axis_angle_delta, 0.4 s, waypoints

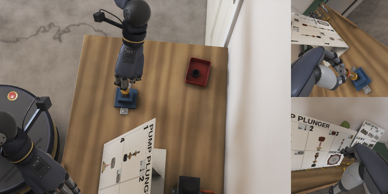R 622 -8 312, 0 0 -100, 100 0 0, 96, tips 15 -12 123, 21 106 124, 4 106 125, -13 107 122, -28 104 102. L 512 344 148, 0 1 -100, -46 89 1, 13, tips 16 -33 124, 24 -62 125, 6 -60 125, -10 -41 57, -22 -41 52. Base. Camera 927 -73 1360, -25 31 -92, 77 64 1

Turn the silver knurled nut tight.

right position: 0.0 0.0 -0.1; rotation: 0.51 0.80 -0.32 0.1
left position: 0.1 -0.1 0.0; rotation: -0.01 0.01 -1.00 52.2; gripper: 0.0; thumb: -0.1 -1.2 -0.4; index: -0.1 0.7 -0.2; middle: 0.0 0.5 -0.2; ring: 0.0 -0.3 -0.1; little: 0.0 -0.1 -0.2
base: 0.0 0.0 0.0
